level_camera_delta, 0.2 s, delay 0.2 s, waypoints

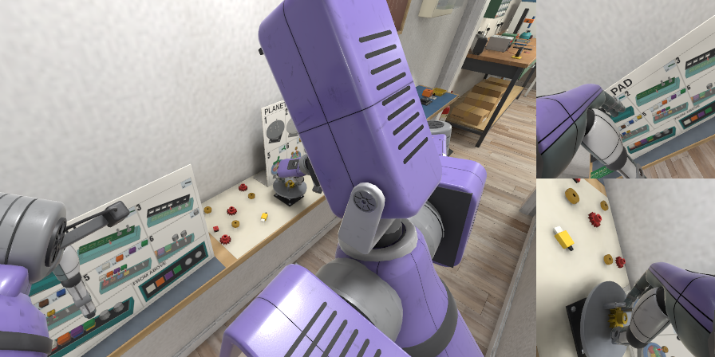R 90 590 759, 13 86 50, -96 -2 28, 20, tips 16 21 124, 15 70 125, 7 43 69, -10 41 61. L -276 370 227, 0 100 0, 76 0 -65, 96, tips 15 12 123, 21 -106 124, 4 -106 125, -13 -107 122. Base. Camera 1544, 2 61 80, 100 -3 0

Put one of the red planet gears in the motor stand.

R500498500500500500496t499504500i500498501m499501505r500499505 L500500500 B500500500
